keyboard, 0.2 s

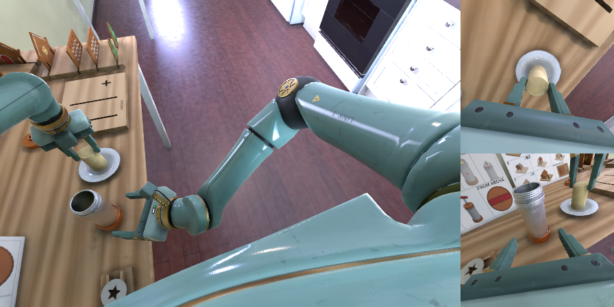R -253 527 157, -92 38 9, 10 -1 100, 82. L -395 508 323, 0 100 -1, 86 0 52, 44. Base. Camera 589, 0 85 53, 100 0 0

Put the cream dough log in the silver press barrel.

L> r19 s1 x5
